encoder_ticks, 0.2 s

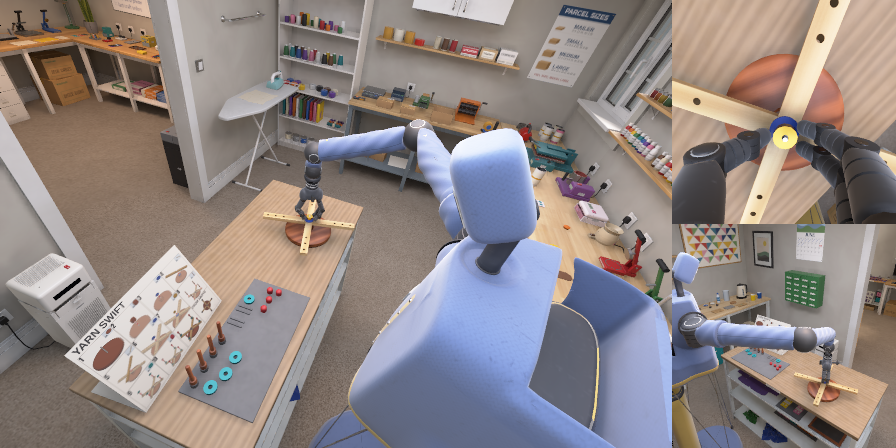R joints 99 49 -119 86 -69 7 -104, 820 -460 113, -1 -1 -100, -63 -78 1, 32, tips 0 -28 176, 15 26 178, -15 27 179. Torso joints 842. Base. Camera 89 475 1093, 40 -65 -65, -78 -61 13
3172,2604,694,3029,1267,2126,866,32,0,-28,176,15,26,178,-15,27,179,842,0,0,2048

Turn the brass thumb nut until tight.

3199,2598,646,3037,1300,2143,606,30,0,-27,176,15,25,178,-15,24,178,843,0,0,2048
